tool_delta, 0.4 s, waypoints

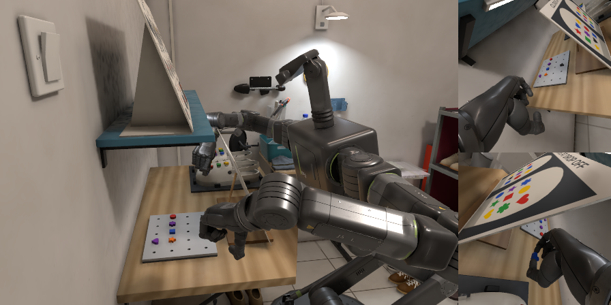R -91 427 1113, -16 98 -11, -13 -13 -98, 6, tips 18 31 106, 18 61 107, 6 44 66, -10 42 59, -21 41 54. L -18 385 593, -19 96 19, 66 27 -70, 23, tips 16 -20 106, 16 -73 107, 6 -44 74, -10 -40 66, -21 -39 59. Base. Camera 514, 0 29 96, 100 1 0

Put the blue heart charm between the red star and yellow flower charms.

R489429462515499540498t500501498i500497499m500500501r500499500l500500500 L500500500500500500501t501501500i500500500m500500500r500500500l500500500 B500500500
